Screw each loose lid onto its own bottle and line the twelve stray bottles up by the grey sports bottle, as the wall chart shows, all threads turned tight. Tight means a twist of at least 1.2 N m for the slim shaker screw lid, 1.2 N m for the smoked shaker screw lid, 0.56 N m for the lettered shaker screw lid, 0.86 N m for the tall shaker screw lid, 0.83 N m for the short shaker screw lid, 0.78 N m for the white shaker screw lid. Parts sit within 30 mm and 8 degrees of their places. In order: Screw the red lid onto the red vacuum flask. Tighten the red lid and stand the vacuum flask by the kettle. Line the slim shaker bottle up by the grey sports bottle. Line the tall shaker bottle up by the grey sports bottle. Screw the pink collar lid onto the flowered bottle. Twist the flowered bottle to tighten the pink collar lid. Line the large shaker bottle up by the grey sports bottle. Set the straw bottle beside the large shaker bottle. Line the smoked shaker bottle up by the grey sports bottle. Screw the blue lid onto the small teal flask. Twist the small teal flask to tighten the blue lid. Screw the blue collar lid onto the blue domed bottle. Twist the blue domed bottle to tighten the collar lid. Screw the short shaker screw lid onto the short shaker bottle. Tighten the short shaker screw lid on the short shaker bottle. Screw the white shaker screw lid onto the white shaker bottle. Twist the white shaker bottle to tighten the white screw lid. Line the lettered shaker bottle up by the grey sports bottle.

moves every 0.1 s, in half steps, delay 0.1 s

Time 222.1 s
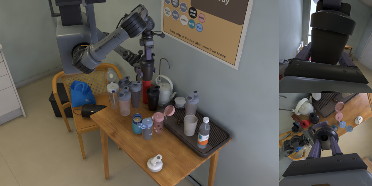C539 R503728621500600499505499400034e486642550 L505751615544483412410499455082e424758734

R497500495502598502500e495496493 L504500501500482498500
R497500495500596502500 L502498500500482498500
R495500497500596502500e506510491 L504498501500482498500
R496500497500594502500e495496495 L504498501502484498500
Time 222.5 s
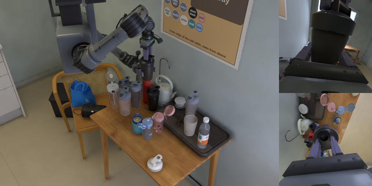C539 R503728620500600500437500422034e486642548 L506751616555482419417498444082e420761732

R495500497500578502500 L504500501502486498500
R496500497500560502500e500500498 L502498500502490498500
R498500500500536502500 L504500503502492498500
hold
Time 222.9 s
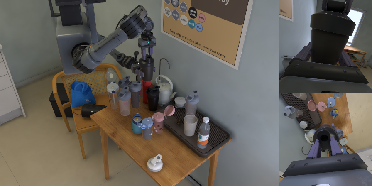C539 R502728620500600500407501463034e485641548 L506751616560482422421499439080e418762731

hold
hold
R498500498499518504500 L506498501500490498500
R498500500499528504500
